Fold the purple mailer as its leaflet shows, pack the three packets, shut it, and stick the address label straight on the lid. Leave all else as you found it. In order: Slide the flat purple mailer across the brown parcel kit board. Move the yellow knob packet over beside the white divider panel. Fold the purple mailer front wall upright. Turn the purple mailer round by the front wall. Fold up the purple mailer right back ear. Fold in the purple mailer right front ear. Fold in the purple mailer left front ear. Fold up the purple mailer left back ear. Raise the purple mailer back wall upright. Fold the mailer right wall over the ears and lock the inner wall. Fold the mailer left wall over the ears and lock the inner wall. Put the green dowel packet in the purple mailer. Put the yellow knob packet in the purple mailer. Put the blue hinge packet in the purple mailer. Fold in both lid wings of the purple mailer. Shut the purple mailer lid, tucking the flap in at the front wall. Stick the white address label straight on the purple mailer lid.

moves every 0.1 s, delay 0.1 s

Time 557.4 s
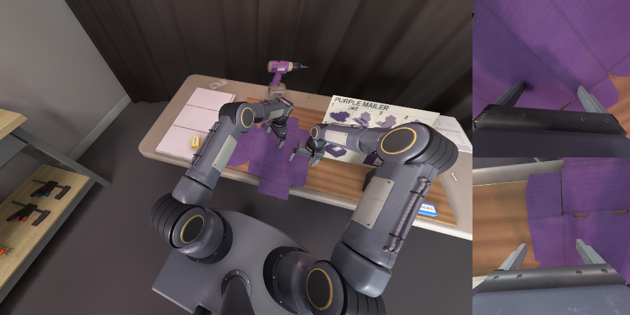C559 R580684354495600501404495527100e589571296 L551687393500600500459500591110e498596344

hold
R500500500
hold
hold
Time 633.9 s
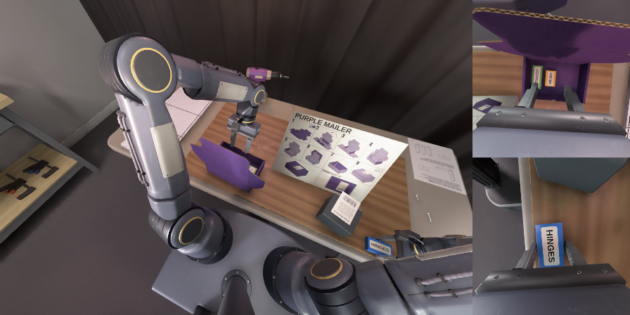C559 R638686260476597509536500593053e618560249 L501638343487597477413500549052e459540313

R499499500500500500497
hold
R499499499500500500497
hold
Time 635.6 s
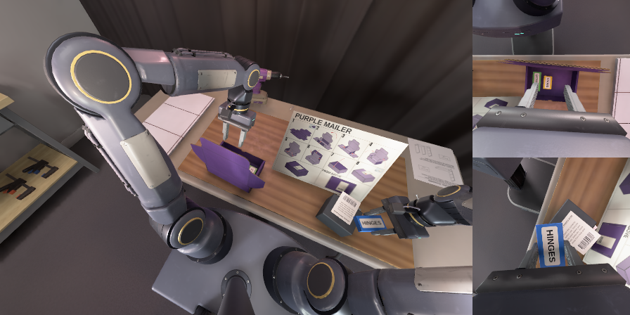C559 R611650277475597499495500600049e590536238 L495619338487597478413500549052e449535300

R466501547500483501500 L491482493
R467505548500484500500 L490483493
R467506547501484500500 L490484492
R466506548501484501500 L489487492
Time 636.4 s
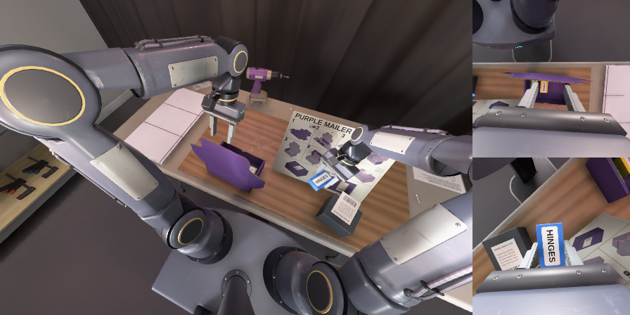C559 R580653318478597486447501585049e586544268 L485607332487597478413500549052e440533289

R447503525501491500500 L484507491
R445503519501492500500 L484509491
R442503518500492500500 L483512491
R444503517500493500500 L485513490
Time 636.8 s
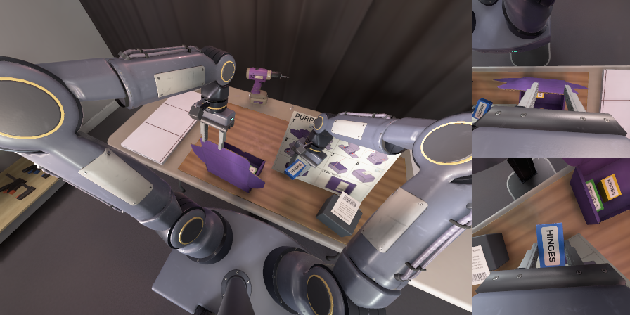C559 R557655330481597483434500575049e578548281 L478611328487597477413500549052e436533284

R441503518500492501500 L487514488
R442503518501492501500 L488514487
R442503518501493500500 L489515487
R443503517500493500500 L491515485
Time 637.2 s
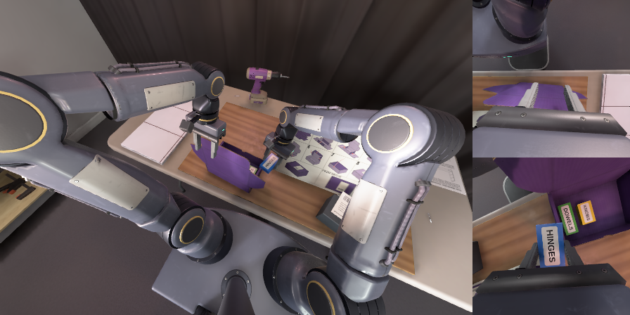C559 R532657338483597480425500566049e565553291 L472617323487597477413500549052e434533279

R443503517500492501500 L493515484
R444503518501492501500 L495513486
R445503518501493500500 L497510489
R448508516501493500500 L499505494
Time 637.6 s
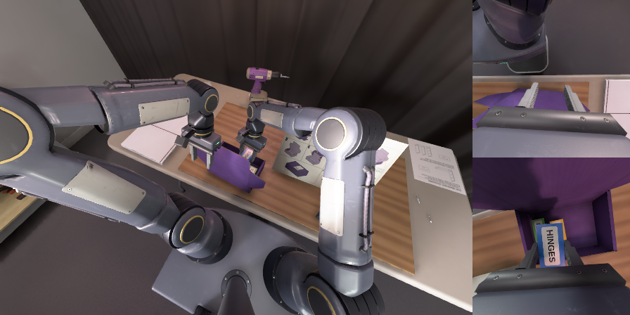C559 R506658346485597478418500557049e549562299 L469624318487597477413500549052e432534276

R455516513501494500500 L500501497
R471531509500496500500
R486543504500498501500
R496544501
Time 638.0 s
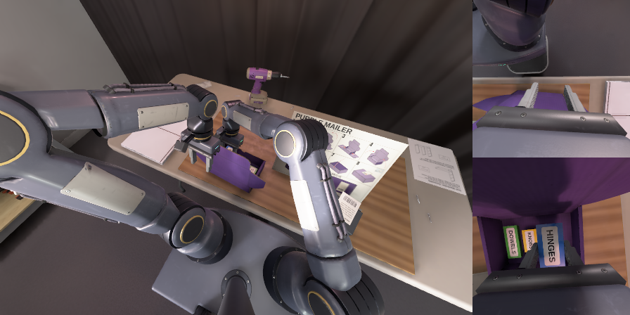C559 R487666352488597477413501550049e533577305 L469626316487597477413500549052e432534275

R500537500
R501525499
R501515499
R501508499
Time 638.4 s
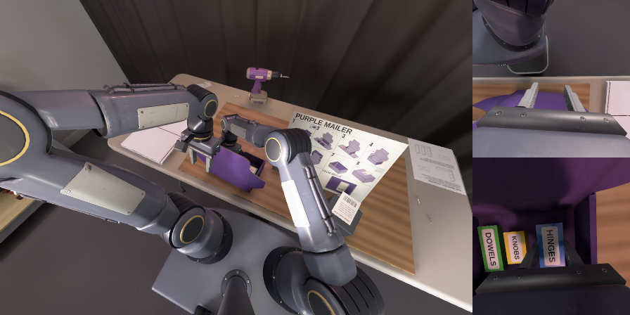C559 R486683352487596477413500549049e531587309 L469626316487597477413500549052e432534275

R501503499
R501501499
hold
R500499499
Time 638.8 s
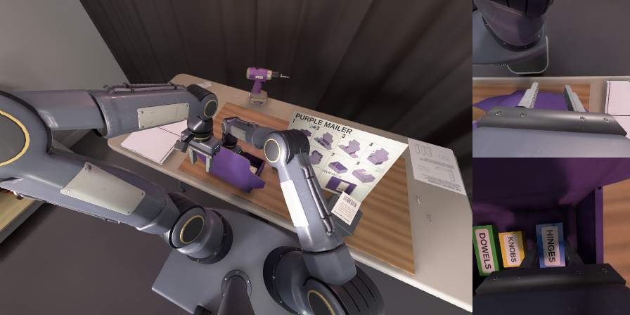C559 R486686352487597477413500549049e531589309 L469626316487597477413500549052e432534275

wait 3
R501499498 L501499498
R502499498 L502499498
hold
hold
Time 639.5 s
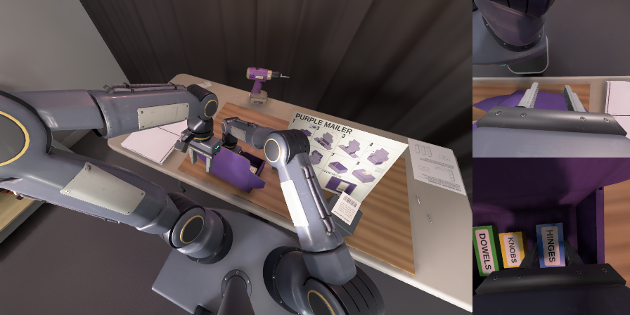C559 R486686352487597477413500549049e531589309 L469626316487597477413500549052e432534275

hold
R500499499500500500510
hold
hold
hold
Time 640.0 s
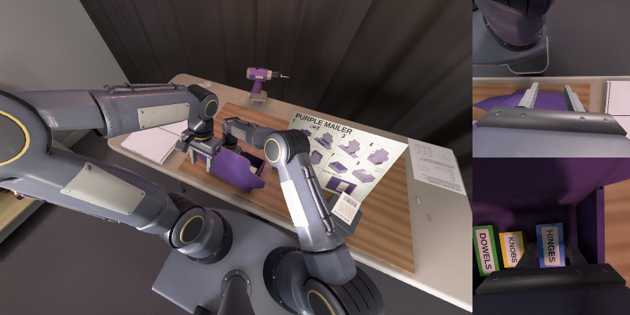C559 R486686352487597477413500549059e531589309 L469626316487597477413500549052e432534276

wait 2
R501479499 L493502506502490499497
R502458499501501500495 L485505515504479499496
R507446499501505499500 L478506522505470499500
R515448499501511498482 L476505525506464500500
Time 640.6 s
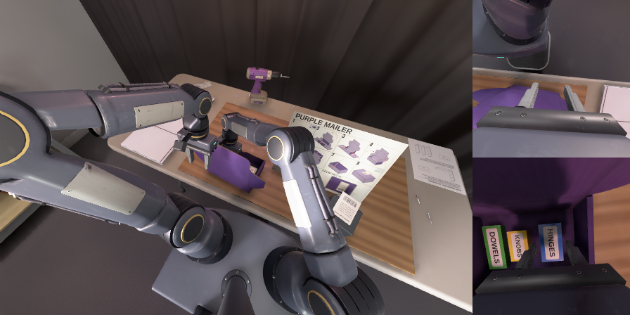C559 R486677352487597478413500550059e532583307 L466627319492597478406500535052e431534274

R528454500502521497500 L478501523507461501497
R539460499503530496492 L481497520507461502500
R545463492503535495500 L484495520507461502497
R544466483502535495500 L488495521507462503500
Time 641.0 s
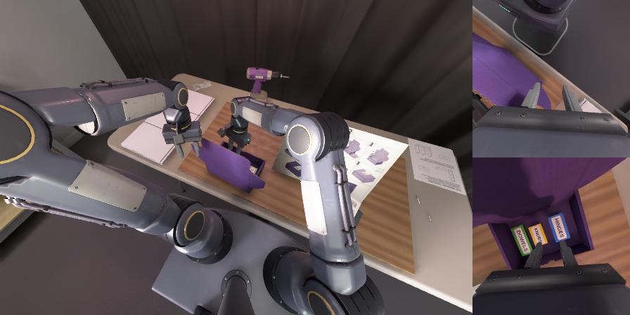C559 R498656353486598486433501574035e541564299 L456628330502599485403498477045e432534273

R544465476502535494500e521457460 L495497527506461504497
R542465469502535494500e518460455 L502500531505461505500
R535468464501533494500e511465453 L505501529504467504497
R527470458500532494500e506469451 L504501523504475503500
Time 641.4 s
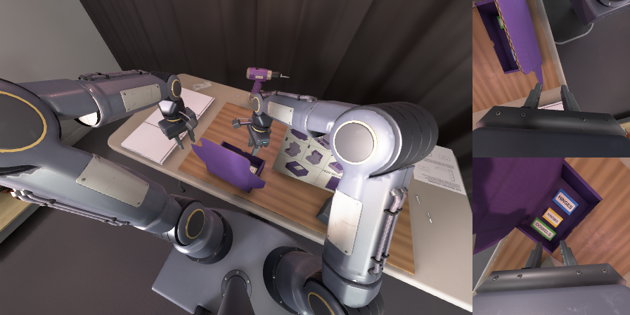C559 R517641343489599496480501598035e550545282 L453627342502600495431498427039e433533277

R513476451499532495500e500474451 L503500512503487502500
R501482446498531495500e497480452 L502500503501496501500
R495486446498528495500
R494489453498523495500
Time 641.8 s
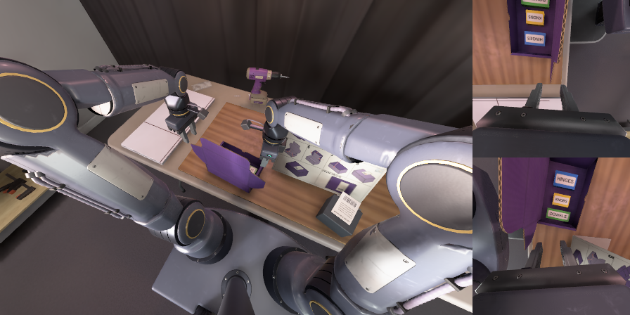C559 R524631323495600500529502596035e551533260 L454628349499600499451498413036e435533282

R496494473498513497500 L501499499500500500497
R499498490
hold
R500499499500500500500
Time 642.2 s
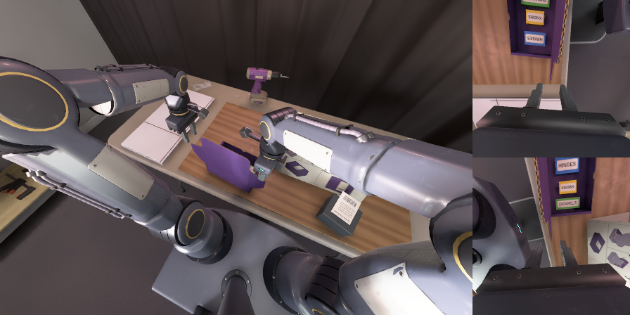C559 R522628310499600498549502587035e551530250 L454628349499600498451498413033e435533283

L500499498
hold
hold
hold
R500513498501500499497 L500513498501500500497
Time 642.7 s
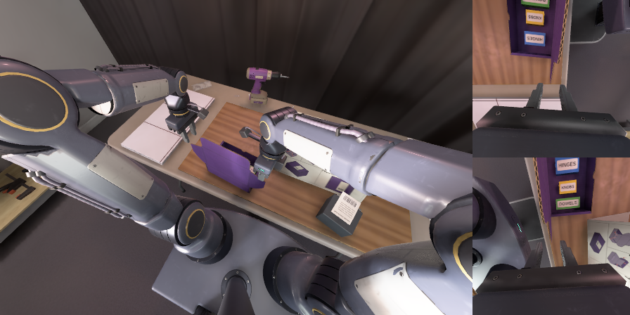C559 R522628310499600498549502587035e551530250 L454628349499600498451498413033e435533283

R501527496502500499500 L500526497502500499500
R501532497 L500531497502500499500
R501530498 L500529498
R500520499 L500520499500500500497
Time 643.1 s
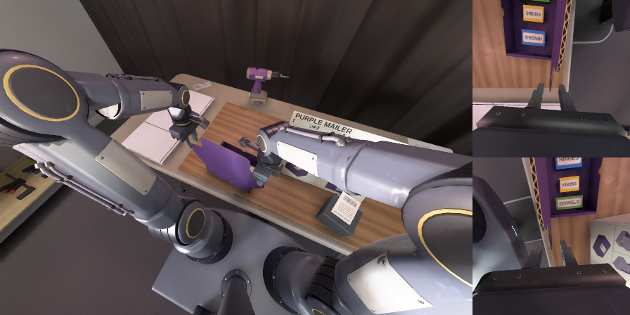C559 R522639310500600500549500587032e548531253 L454639348500600500451500413030e436534286

R500510499501500500497 L501510499
R500503498 L501502499501500500497
R500500498500500500497
L500499499500500500497
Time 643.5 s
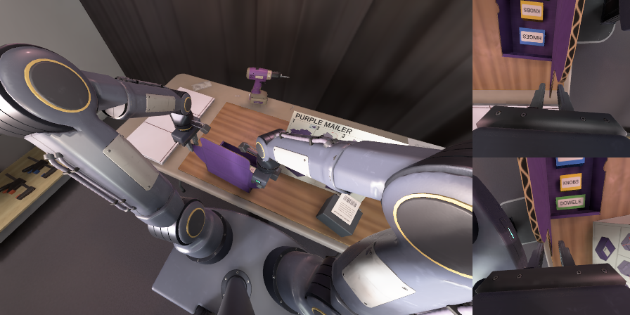C559 R522643310500600500549499587026e546532256 L454643348500600501451501413024e437534290

R501500499500500500497
L500499498500500500497
R501499499500500500497 L501499498
R500499499 L501499499500500500497
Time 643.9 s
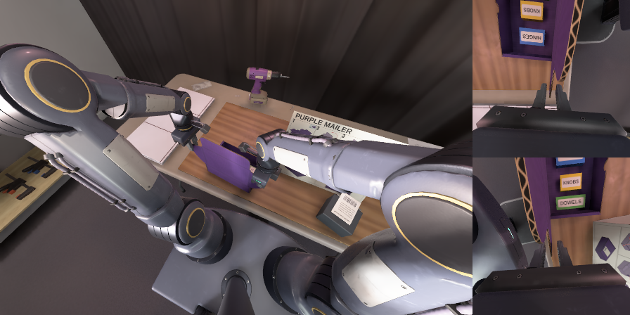C559 R522644310501600500549500587020e546532256 L454643348500600500451500413018e437534290

R500499499500500500497
L500499499500500500497
R500500498500500500497
L500499498501500500497
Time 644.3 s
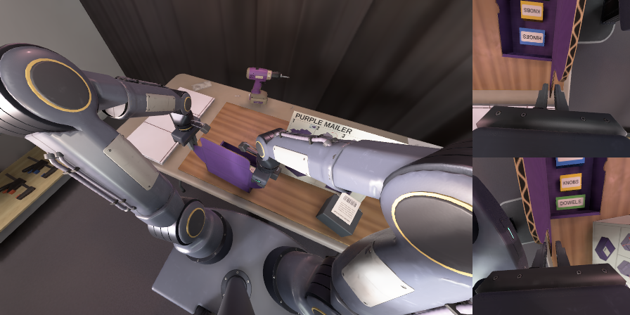C559 R522643310501600500549500587014e546532256 L454643348500600500451500413012e437534290

R501499498500500500497
R501499499 L501499499500500500497
R501499499501500500497 L501499499
R500500499
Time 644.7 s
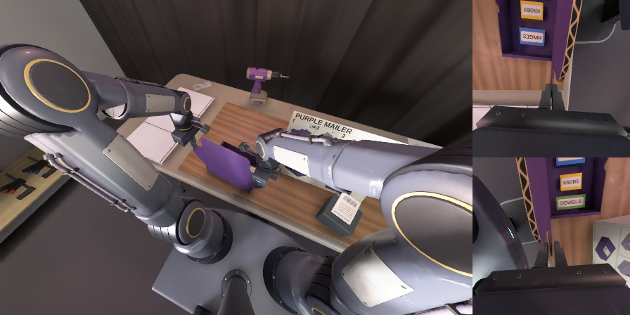C559 R522643310501600500549500587006e546532257 L454643348500600500451500413002e437534290

R500500499500500500497
R500499499
R501499500500497500500 L501499499500503500500
R503499505500484500500 L505499504500516500500
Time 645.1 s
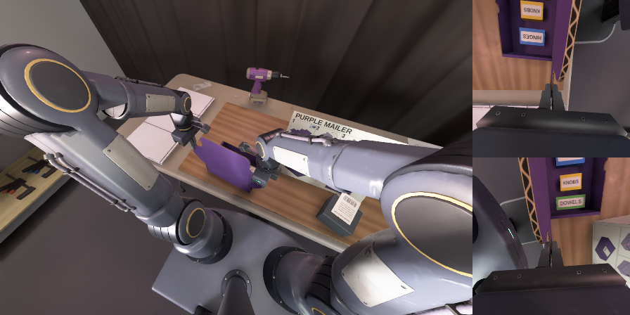C559 R522643310501600500549500587002e546532256 L454643348500600500450500413002e437534290

R505499511500470500500 L509499509500530500500
R504499517500458500500 L515499511500542500500
R502499520500450500500 L519499510500550500500
R497500523499447501500 L523500508500553500500
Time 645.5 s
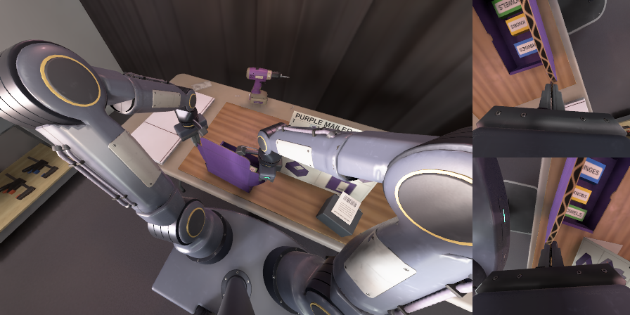C559 R524643315501600500501500600002e549533261 L458643353500600500415500447002e438535294

R494501524498447503500 L525501506497553501500
R493505526494450508500 L527504506490551502500
R495509528488453513500 L529509508483548504500
R498513527484461517500 L527513510478539505500e523528558
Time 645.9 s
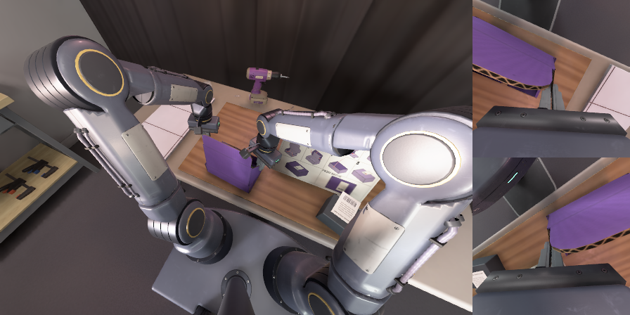C559 R521645327495599491430503571002e555539274 L469645357495599490403497523002e442538304

R500516523483473519500 L522515510477527505500
R503519518486485515500 L516519511481515505500
R506522515490494510500 L512521512487506505500
R508525513493498506500 L509525512493501504500
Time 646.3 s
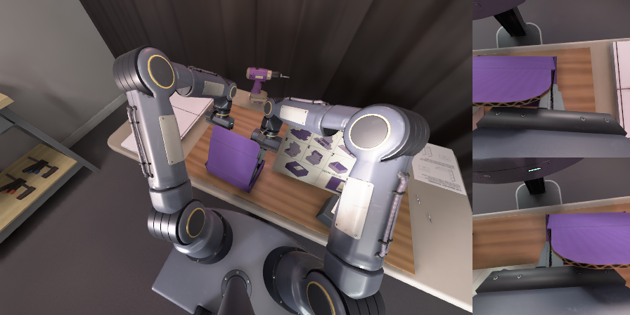C559 R521652336480591463410497543003e563557295 L477652361479591463417503556003e452551327

R508526510496500503508 L508525510496500502500
R505519505 L504517505499500501500
L501508500
L500502498503500499496
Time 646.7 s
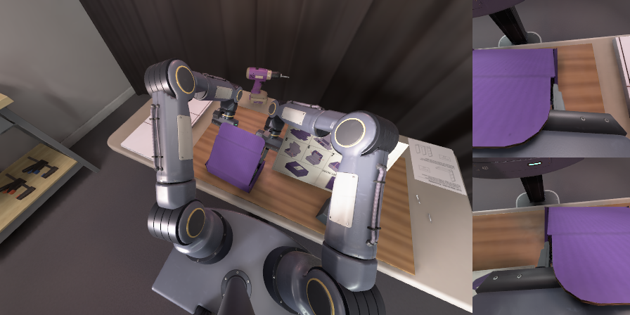C559 R524659340474586456410495543003e565569303 L479659365475586455417505556003e459562337

R500502498502500498500
hold
L501501499503499500508
hold
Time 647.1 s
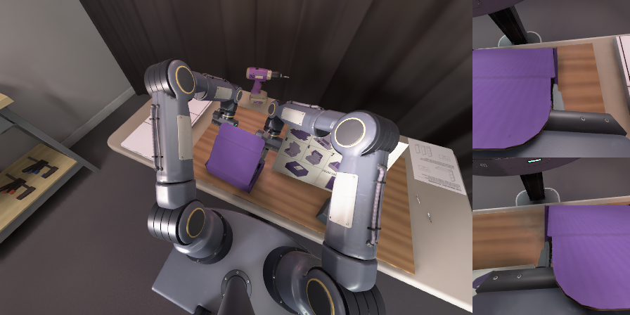C559 R524659340475587457410495542003e565569303 L479659365476586456417506556002e459562337

L501501499503500500508
hold
hold
R500502498502500498514
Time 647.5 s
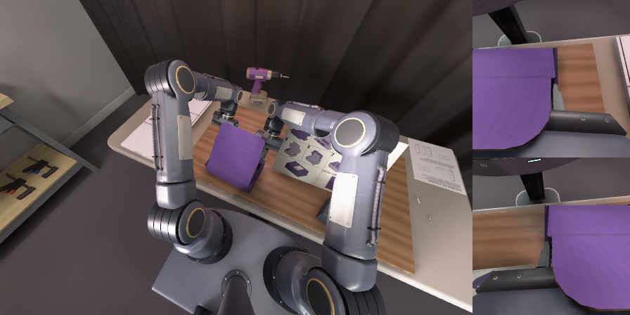C559 R524659340475587457410495543003e565569303 L479659365476586456417505556003e459562337

hold
R500501498501500499500
hold
hold
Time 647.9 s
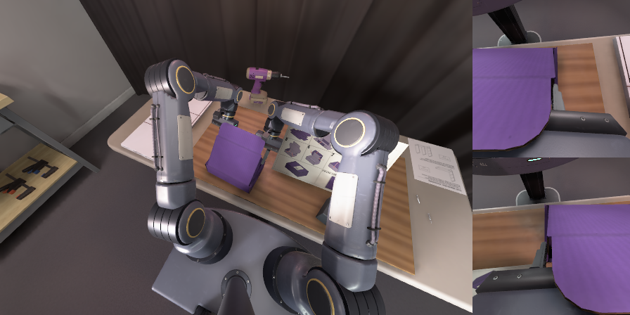C559 R524660340475587457410495542017e565569303 L479659365475586456417505556003e459562337

hold
R507495502
R519485508501499499500
R532477506502496498521
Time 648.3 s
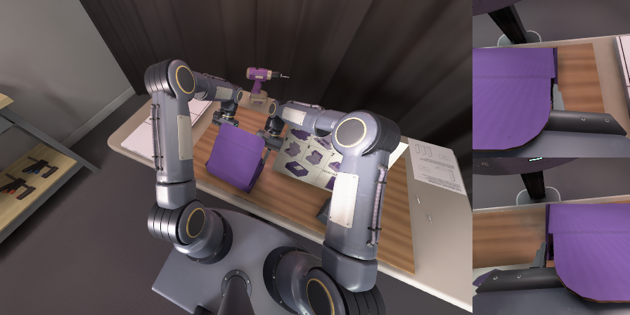C559 R526658341476587457409496542017e565568303 L479659365475587456417505556003e459562337

R541475496504491496500
R543474488507483493540
R539471486511475490540
R526472485514469488540
